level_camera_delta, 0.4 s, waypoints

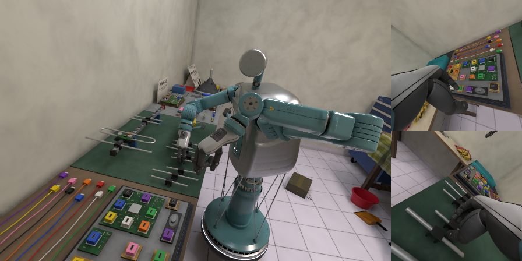R 10 567 839, 0 100 0, -20 0 -98, 27, tips 15 26 124, 24 68 126, 7 68 126. L 80 360 488, 0 100 0, 84 0 55, 21, tips 15 -22 124, 15 -72 125, 7 -43 74. Base. Camera 1376, 6 44 90, 99 -14 0

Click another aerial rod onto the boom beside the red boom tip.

R500500500500500500474t500508500i500490500m500491500 L500500500500500500499t500500500i500500500m500500499 B500500500
